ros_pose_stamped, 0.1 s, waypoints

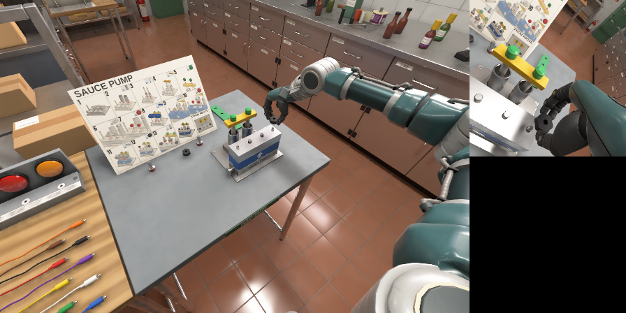R 600 -382 1010, 1 1 -100, 98 22 1, 23, tips 15 28 124, 23 66 125, 6 65 125, -10 42 56, -22 41 51. Base. Head -23 49. Camera 125 -36 1471, 61 -25 -75, -39 -92 0
pose: {position: {x: 0.6000, y: -0.3816, z: 1.0099}, orientation: {x: -0.625, y: -0.780, z: -0.008, w: 0.002}}
gripper: {position: 0.0230}
thumb: {thumb_x: 0.0147, thumb_y: 0.0278, thumb_z: 0.1239}
index: {index_x: 0.0235, index_y: 0.0663, index_z: 0.1254}
middle: {middle_x: 0.0061, middle_y: 0.0654, middle_z: 0.1245}
ring: {ring_x: -0.0098, ring_y: 0.0422, ring_z: 0.0561}
little: {little_x: -0.0219, little_y: 0.0413, little_z: 0.0511}
base: {forward: 0.0000, left: 0.0000, turn_left: 0.000}
head: {pan: -0.401, tilt: 0.850}

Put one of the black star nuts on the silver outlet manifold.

pose: {position: {x: 0.5961, y: -0.3797, z: 1.0080}, orientation: {x: -0.625, y: -0.780, z: -0.008, w: 0.002}}
gripper: {position: 0.0084}
thumb: {thumb_x: 0.0165, thumb_y: 0.0435, thumb_z: 0.1191}
index: {index_x: 0.0220, index_y: 0.0558, index_z: 0.1226}
middle: {middle_x: 0.0060, middle_y: 0.0592, middle_z: 0.1225}
ring: {ring_x: -0.0099, ring_y: 0.0417, ring_z: 0.0566}
little: {little_x: -0.0213, little_y: 0.0405, little_z: 0.0518}
base: {forward: 0.0003, left: 0.0001, turn_left: 0.000}
head: {pan: -0.405, tilt: 0.832}
